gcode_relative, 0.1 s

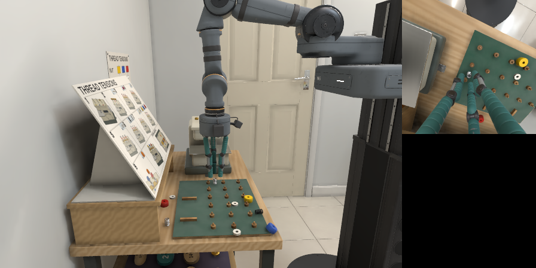R 503 13 52, 0 0 -100, -91 42 0, 23. Base. Camera 561 832 413, -2 -96 -26, -100 2 -2

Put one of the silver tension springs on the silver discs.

G91 G1 X-0.2 Y0.4 Z-6.3
